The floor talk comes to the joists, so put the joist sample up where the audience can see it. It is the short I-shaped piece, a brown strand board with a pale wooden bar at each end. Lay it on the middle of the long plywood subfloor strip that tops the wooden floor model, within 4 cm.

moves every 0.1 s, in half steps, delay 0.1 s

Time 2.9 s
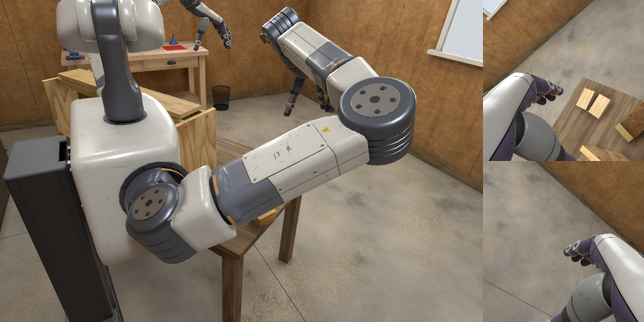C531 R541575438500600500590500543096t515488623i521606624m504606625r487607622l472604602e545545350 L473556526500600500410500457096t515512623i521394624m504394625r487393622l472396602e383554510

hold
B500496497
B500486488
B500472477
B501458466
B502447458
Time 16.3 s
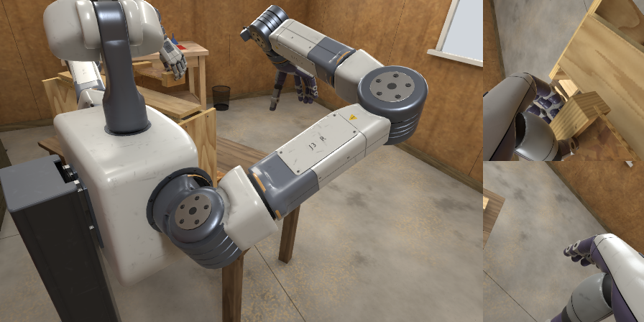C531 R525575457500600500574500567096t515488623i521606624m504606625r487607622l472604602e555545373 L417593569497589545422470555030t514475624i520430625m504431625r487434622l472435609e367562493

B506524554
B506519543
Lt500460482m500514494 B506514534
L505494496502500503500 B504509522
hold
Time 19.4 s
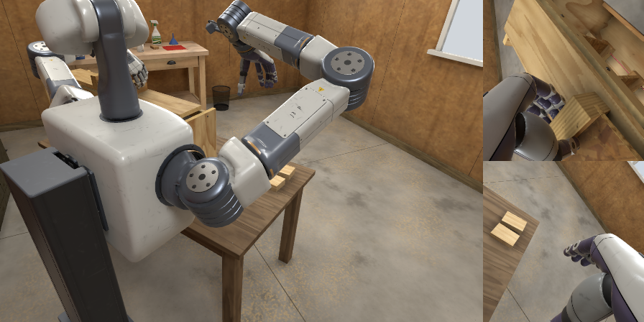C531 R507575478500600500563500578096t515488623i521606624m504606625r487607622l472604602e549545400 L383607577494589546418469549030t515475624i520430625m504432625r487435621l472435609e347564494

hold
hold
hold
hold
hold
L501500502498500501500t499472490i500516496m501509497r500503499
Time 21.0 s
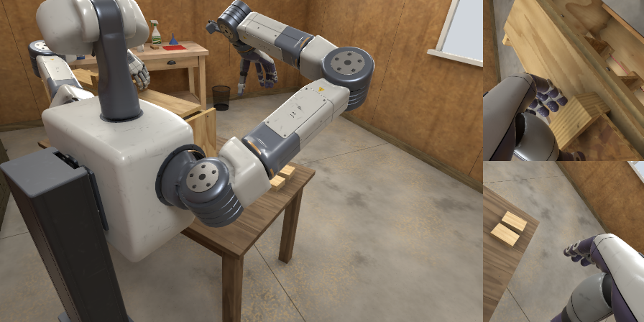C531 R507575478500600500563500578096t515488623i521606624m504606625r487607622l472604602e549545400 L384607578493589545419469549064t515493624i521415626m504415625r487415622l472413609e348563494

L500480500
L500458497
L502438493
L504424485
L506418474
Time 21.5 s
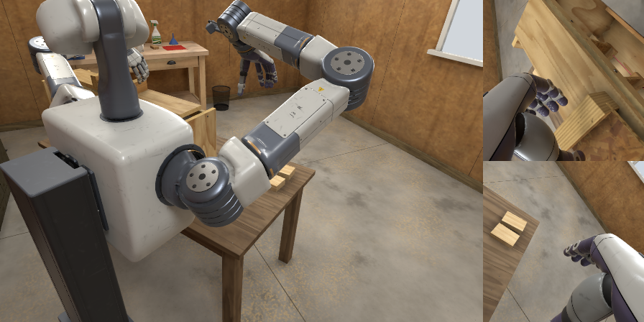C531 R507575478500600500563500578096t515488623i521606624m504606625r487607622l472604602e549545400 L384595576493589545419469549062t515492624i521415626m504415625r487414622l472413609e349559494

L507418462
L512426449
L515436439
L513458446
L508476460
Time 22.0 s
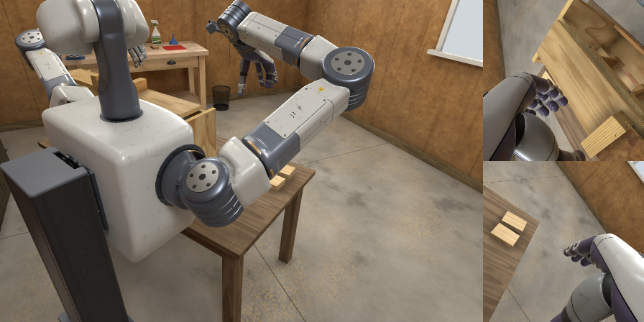C531 R507575478500600500563500578096t515488623i521606624m504606625r487607622l472604602e549545400 L387578564493589545419469549062t515492624i521415626m504415625r487414622l472413609e346556489

L506492481500500500500
hold
hold
L500500500
hold
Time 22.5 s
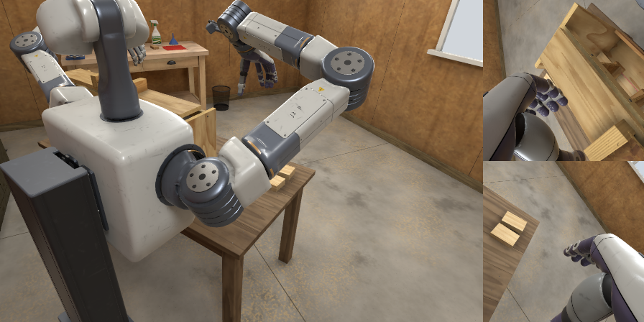C531 R507575478500600500563500578096t515488623i521606624m504606625r487607622l472604602e549545400 L388576561493589545419469549062t515492624i521415626m504415625r487414622l472413609e343557488

hold
hold
hold
hold
hold
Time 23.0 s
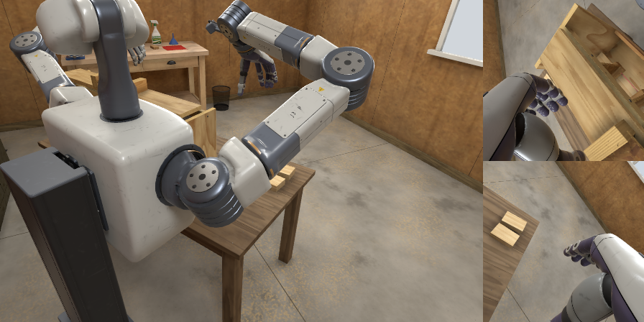C531 R507575478500600500563500578096t515488623i521606624m504606625r487607622l472604602e549545400 L388576561493589545419469549062t515492624i521415626m504415625r487414622l472413609e343557488

hold
hold
hold
hold
hold
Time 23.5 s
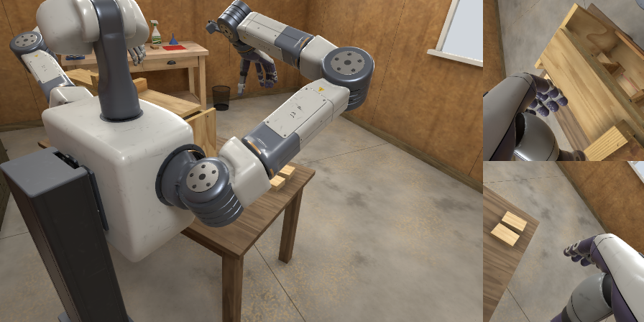C531 R507575478500600500563500578096t515488623i521606624m504606625r487607622l472604602e549545400 L388576561493589545419469549062t515492624i521415626m504415625r487414622l472413609e343557488

done
